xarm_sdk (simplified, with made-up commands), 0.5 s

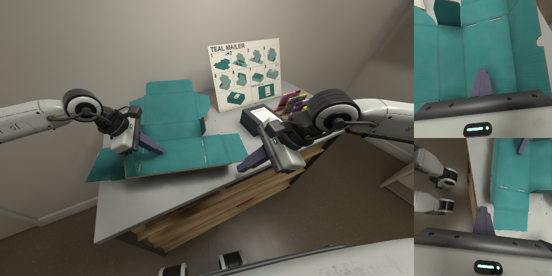R 359 -163 45, 17 42 -89, 99 -5 16, 0. L 499 106 19, 16 -41 -90, -99 -3 -17, 0. Base. Head -10 46. Camera 147 -14 421, 69 -12 -72, -17 -98 0
right.set_servo_cartesian([358.8, -163.1, 45.0, 169.6, -24.6, 91.6])
right.set_gripper_position(0)
left.set_servo_cartesian([499.5, 105.8, 18.8, -169.5, -23.9, -92.7])
left.set_gripper_position(0)
base.move(0.0, 0.0, 0.0)
head.move(-10.0, 45.9)

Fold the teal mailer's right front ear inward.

right.set_servo_cartesian([357.0, -162.3, 43.2, 170.2, -24.6, 91.5])
left.set_servo_cartesian([498.3, 106.1, 9.3, -169.9, -23.7, -92.5])
left.set_gripper_position(1)
base.move(0.1, -0.1, 0.0)
head.move(-9.9, 45.9)
